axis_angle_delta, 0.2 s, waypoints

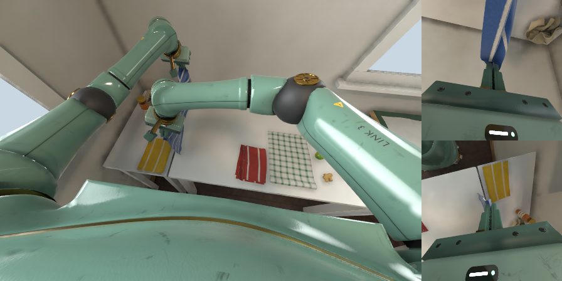R 353 223 300, 4 34 -94, -1 94 34, 2. L 683 224 365, 58 0 -82, 3 100 2, 2. Base. Head 8 60. Camera 94 10 746, 50 7 -87, 14 -99 0

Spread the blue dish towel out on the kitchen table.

right position: -0.2 -1.2 -2.1; rotation: 0.83 0.18 -0.53 1.0; gripper: 0.0
left position: -0.1 -1.0 -2.2; rotation: -0.38 -0.93 0.01 0.9; gripper: 0.0
base: 0.0 0.0 0.0
